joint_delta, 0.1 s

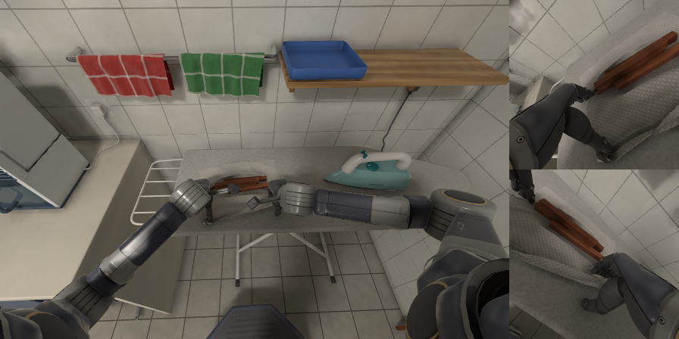R joints 43 64 -109 109 -157 70 -105, 456 -96 894, 0 0 -100, 100 9 0, 57, tips 15 12 124, 20 83 125, 4 85 125, -13 82 122, -27 84 109. L joints 46 34 -85 106 4 -86 56, 474 128 895, -1 0 -100, -98 -18 1, 96, tips 15 12 123, 21 -106 124, 4 -103 126, -13 -106 121, -28 -104 102. Torso joints 637. Base. Camera 110 -5 1494, 64 -4 -77, -7 -100 0

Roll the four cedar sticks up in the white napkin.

R504498492509499506505498t500500500i500499501m500498500r500500500l500500500 L498500501501500497501500t500501500i500500500m500503500r500500500l500500500 B500500500
